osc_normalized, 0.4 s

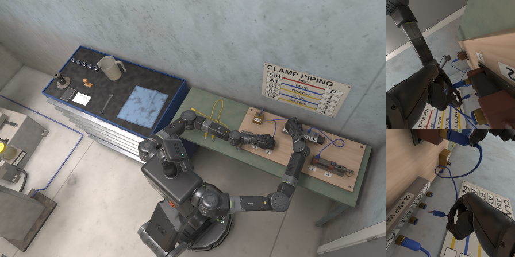R 727 -279 122, 94 8 -33, -7 100 3, 0, tips 16 41 106, 19 50 108, 7 45 63, -10 43 56, -22 42 51. L 569 -231 99, 94 -31 -17, 29 95 -11, 0, tips 17 -42 108, 19 -55 109, 6 -45 63, -10 -43 56, -22 -42 51. Base. Camera -92 -534 1594, 25 42 -87, 66 -73 -16

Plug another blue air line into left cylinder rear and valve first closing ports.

[0.000, 0.000, 0.000, 0.000, 0.000, 0.000, 1.00, 0.000, 0.000, 0.000, 0.000, 0.000, 0.000, 0.000, 0.000, 0.000, 0.000, 0.000, 0.000, 0.000, 0.000, 0.000, 0.000, 0.000, 0.000, 0.000, 0.000, 0.000, 1.00, 0.000, 0.000, 0.000, 0.000, 0.000, 0.000, 0.000, 0.000, 0.000, 0.000, 0.000, 0.000, 0.000, 0.000, 0.000, 0.000, 0.000, 0.000]
